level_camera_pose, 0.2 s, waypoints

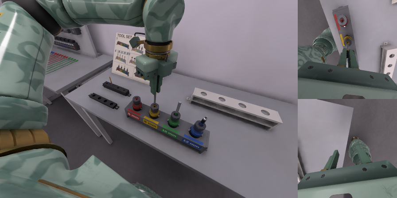R 459 258 -78, 0 100 0, -9 0 -100, 55. L 23 224 263, 0 100 0, 82 0 57, 7. Base. Head 28 46. Camera 1311, 0 72 70, 100 0 0
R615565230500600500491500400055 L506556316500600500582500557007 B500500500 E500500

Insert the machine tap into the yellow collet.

L506558316500600500582500557000 E499500
